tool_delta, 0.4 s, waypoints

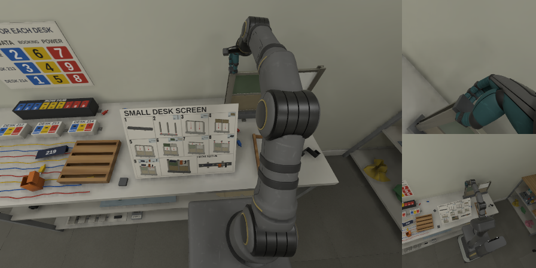R 131 404 628, 0 100 0, -10 0 100, 26, tips 12 20 104, 17 59 105, 4 59 105. Base. Camera 694, 0 81 59, 100 0 0

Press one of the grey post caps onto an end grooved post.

R500504493499501500485t501515496i500490498m500495499 B500501500
